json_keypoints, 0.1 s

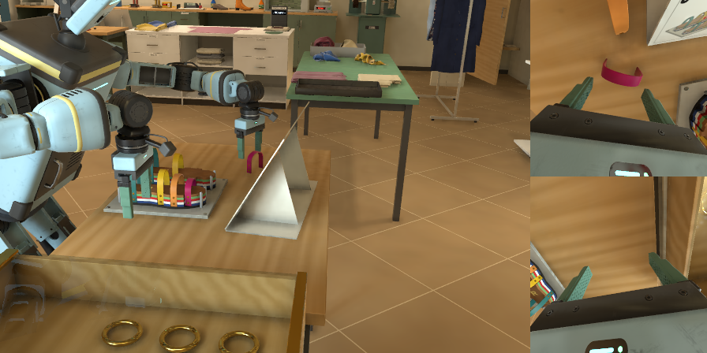R 398 -345 165, 0 0 -100, 0 -100 0, 101. L 537 354 64, 0 0 -100, -46 -89 0, 86. Base. Camera 803 -1374 636, -11 93 -35, 99 13 2
{"right": {"points": [397.3, -345.1, 285.0, 398.1, -283.9, 165.2, 397.5, -405.3, 164.7]}, "left": {"points": [536.9, 354.3, 183.6, 512.3, 307.3, 63.6, 561.2, 401.7, 63.7]}, "base": [0.0, 0.0, 0.000]}

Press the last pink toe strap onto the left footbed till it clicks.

{"right": {"points": [397.2, -345.2, 285.0, 398.0, -283.9, 165.3, 397.5, -405.4, 164.7]}, "left": {"points": [550.2, 346.1, 177.4, 526.0, 299.1, 57.3, 575.0, 393.5, 57.5]}, "base": [0.2, -0.1, 0.000]}
